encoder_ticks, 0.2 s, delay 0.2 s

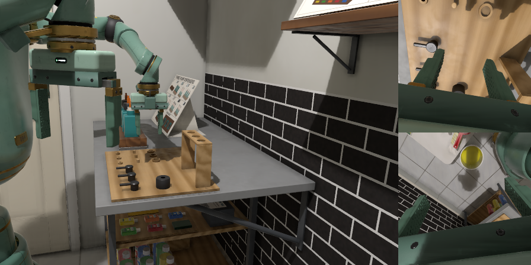R joints 57 61 -39 123 145 -150 44, 385 -314 257, -1 -1 -100, -94 34 0, 110. L joints 103 46 -119 109 109 -78 6, 441 226 134, 0 0 -100, 98 20 0, 58. Torso joints 363. Base. Camera 536 -784 375, 6 97 -23, 100 -6 3
2696,2744,1609,3447,3695,347,2546,110,3225,2566,695,3287,3291,1163,2116,58,363,0,0,2048

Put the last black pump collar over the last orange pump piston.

2698,2745,1610,3448,3697,347,2546,110,3168,2356,697,3134,3293,1221,2300,58,362,0,0,2048
